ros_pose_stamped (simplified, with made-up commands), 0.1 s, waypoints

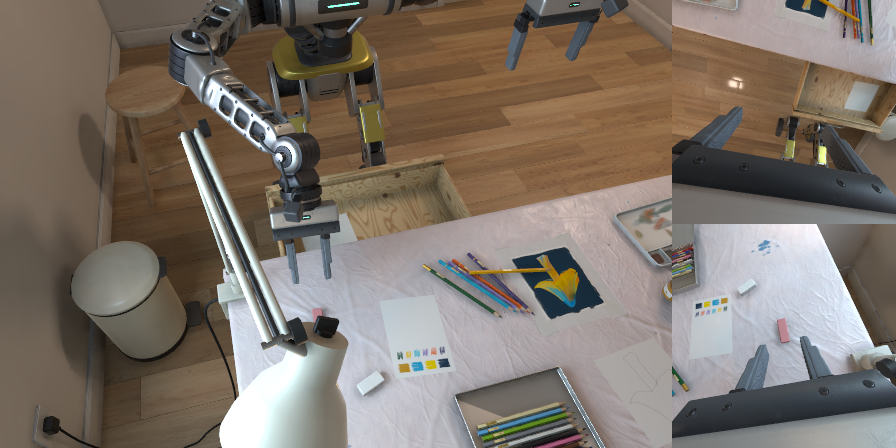R 698 -212 205, 60 -5 -80, -7 -100 0, 45. L 492 265 422, 0 0 -100, 0 -100 0, 110. Camera 1116 -276 893, -59 15 -79, 25 97 0
right_pose: {position: {x: 0.6975, y: -0.2120, z: 0.2050}, orientation: {x: 0.947, y: -0.034, z: 0.319, w: 0.014}}
right_gripper: {position: 0.0446}
left_pose: {position: {x: 0.4923, y: 0.2647, z: 0.4215}, orientation: {x: 1.000, y: 0.000, z: 0.000, w: 0.000}}
left_gripper: {position: 0.1100}

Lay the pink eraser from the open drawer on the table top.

right_pose: {position: {x: 0.6807, y: -0.2127, z: 0.2335}, orientation: {x: 0.948, y: -0.035, z: 0.316, w: 0.013}}
left_pose: {position: {x: 0.4921, y: 0.2640, z: 0.4215}, orientation: {x: 1.000, y: 0.000, z: 0.000, w: 0.000}}
